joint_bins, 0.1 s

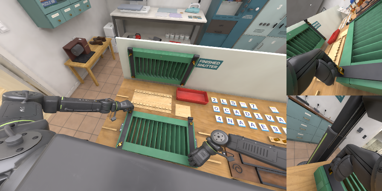R joints 55 71 -110 113 114 -60 -111, 176 -245 60, -27 9 -96, -66 71 25, 0, tips 18 37 68, 15 38 104, 5 36 62, -8 34 56, -19 32 50. L joints 52 64 -101 110 -2 -7 58, 410 173 61, 17 -20 -97, -58 77 -26, 0, tips 18 -37 68, 14 -40 104, 5 -37 62, -9 -34 56, -19 -32 50. Torso joints 829. Base. Camera 125 17 689, 56 13 -82, 22 -98 0

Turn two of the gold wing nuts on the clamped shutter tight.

124 132 130 129 135 137 130 0 128 128 128 128 129 129 128 128 128 128 128 128 128 128 128 146 124 109 123 131 141 125 0 128 128 128 128 128 128 128 128 128 128 128 128 128 128 128 128 128 128 128
